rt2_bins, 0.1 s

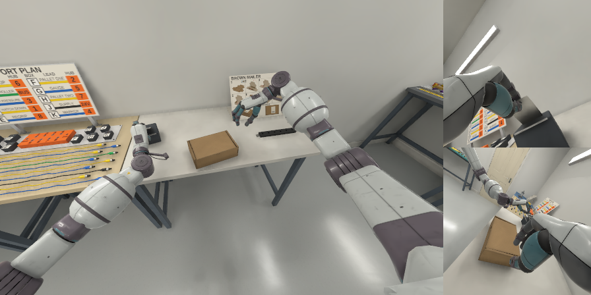R 801 -197 1025, 0 26 -97, -2 96 26, 31, tips 22 32 153, 30 84 155, 6 84 155. L 851 331 990, 87 26 -41, -39 -13 -91, 0, tips 21 -51 152, 28 -65 155, 6 -66 154. Base. Head -7 45. Camera 176 -10 1483, 70 -9 -71, -12 -99 0

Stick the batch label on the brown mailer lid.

0 128 128 128 128 128 128 187 128 128 128 128 128 128 128 128 128 127 128 135 128 128 128 255 128 128 128 128 128 128 128 128 128 128 128 128 128 128
